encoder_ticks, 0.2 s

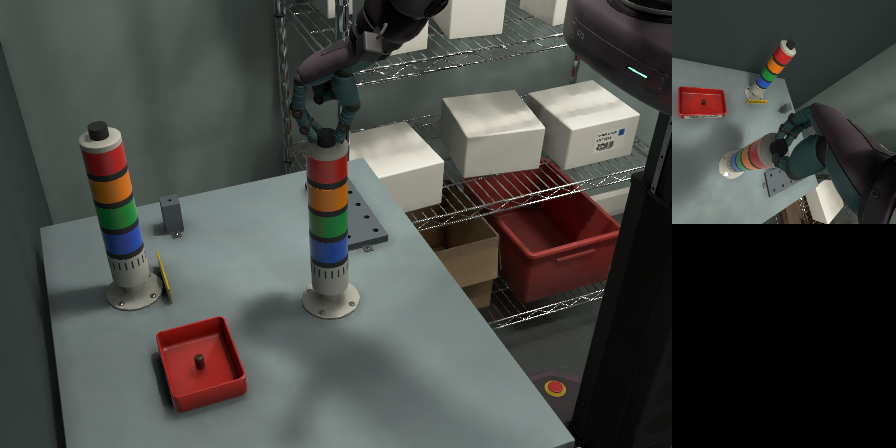R joints -32 44 -41 121 -14 -4 61, 496 -81 298, -1 0 -100, 76 -65 -1, 17, tips 15 30 124, 24 63 125, 6 62 124, -10 43 56, -22 42 51. Torso joints 947. Base. Camera 803 772 833, -28 -75 -60, -93 36 -2
1689,2547,1583,3429,1887,1997,2742,17,15,30,124,24,63,125,6,62,124,-10,43,56,-22,42,51,947,0,0,2048

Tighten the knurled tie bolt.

1565,2646,1489,3321,2053,2304,2989,2,21,66,107,21,47,119,6,47,117,-11,43,56,-22,42,51,946,0,0,2048
